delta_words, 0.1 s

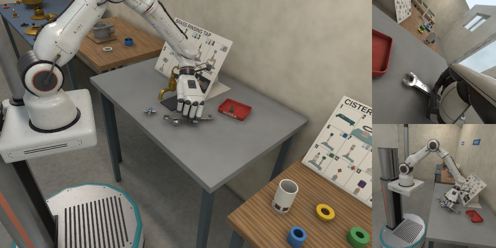R 42 721 933, -14 98 -13, 30 -8 -95, 4, tips 24 46 154, 26 81 156, 9 62 98, -14 57 87, -30 57 79. Base. Camera 1570, 2 62 78, 100 -4 0

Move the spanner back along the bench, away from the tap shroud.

R right 0 close 4t501511496i502490495m500500496r500501496l500501497 B500500500
